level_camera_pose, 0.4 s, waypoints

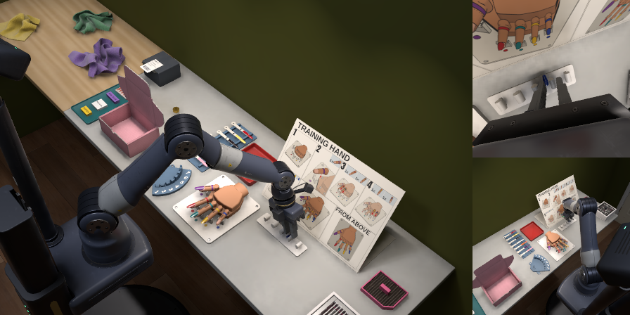R 161 1407 1033, 19 96 -20, 62 -27 -74, 23. Base. Camera 1444, -1 72 70, 100 1 0
R540852508519596480562473426023 B500500500

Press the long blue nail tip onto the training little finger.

R539847509503600498564496424023
